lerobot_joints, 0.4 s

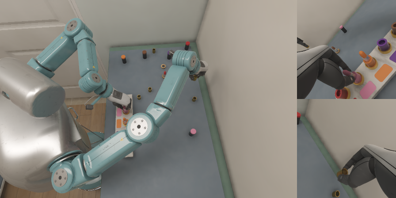R joints 124 10 -94 39 -102 74 -139, 764 -158 143, 0 0 -100, 98 -18 0, 5, tips 16 34 124, 15 62 126, 7 45 62. L joints 124 12 -86 121 73 -75 75, 411 -78 79, 1 0 -100, -76 65 -1, 2, tips 15 -33 124, 16 -56 125, 6 -44 64. Torso joints 148. Base. Camera 357 -404 799, 22 38 -90, 83 -55 -3
{"right_j1.pos": 123.8, "right_j2.pos": 10.2, "right_j3.pos": -93.7, "right_j4.pos": 39.4, "right_j5.pos": -102.2, "right_j6.pos": 74.0, "right_j7.pos": -139.2, "right_grip.pos": 5, "right_thumb_x.pos": 15.7, "right_thumb_y.pos": 33.5, "right_thumb_z.pos": 124.2, "right_index_x.pos": 15.3, "right_index_y.pos": 61.8, "right_index_z.pos": 125.6, "right_middle_x.pos": 6.7, "right_middle_y.pos": 44.9, "right_middle_z.pos": 62.3, "left_j1.pos": 124.4, "left_j2.pos": 11.7, "left_j3.pos": -86.3, "left_j4.pos": 121.1, "left_j5.pos": 72.6, "left_j6.pos": -75.2, "left_j7.pos": 74.9, "left_grip.pos": 2, "left_thumb_x.pos": 14.6, "left_thumb_y.pos": -33.4, "left_thumb_z.pos": 123.7, "left_index_x.pos": 16.0, "left_index_y.pos": -56.2, "left_index_z.pos": 125.0, "left_middle_x.pos": 6.3, "left_middle_y.pos": -44.4, "left_middle_z.pos": 63.6, "t1.pos": 148.3, "forward.pos": 0.0, "left.pos": 0.0, "turn_left.pos": 0.0}

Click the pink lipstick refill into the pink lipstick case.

{"right_j1.pos": 123.8, "right_j2.pos": 10.0, "right_j3.pos": -93.6, "right_j4.pos": 38.9, "right_j5.pos": -102.1, "right_j6.pos": 74.0, "right_j7.pos": -139.5, "right_grip.pos": 0, "right_thumb_x.pos": 16.0, "right_thumb_y.pos": 48.4, "right_thumb_z.pos": 119.2, "right_index_x.pos": 17.8, "right_index_y.pos": 44.8, "right_index_z.pos": 119.7, "right_middle_x.pos": 6.7, "right_middle_y.pos": 44.9, "right_middle_z.pos": 62.3, "left_j1.pos": 123.7, "left_j2.pos": 11.7, "left_j3.pos": -87.2, "left_j4.pos": 121.6, "left_j5.pos": 71.8, "left_j6.pos": -75.1, "left_j7.pos": 75.2, "left_grip.pos": 0, "left_thumb_x.pos": 19.7, "left_thumb_y.pos": -64.4, "left_thumb_z.pos": 109.7, "left_index_x.pos": 22.1, "left_index_y.pos": -27.1, "left_index_z.pos": 109.0, "left_middle_x.pos": 6.3, "left_middle_y.pos": -45.2, "left_middle_z.pos": 62.3, "t1.pos": 147.7, "forward.pos": 0.1, "left.pos": 0.1, "turn_left.pos": 0.0}
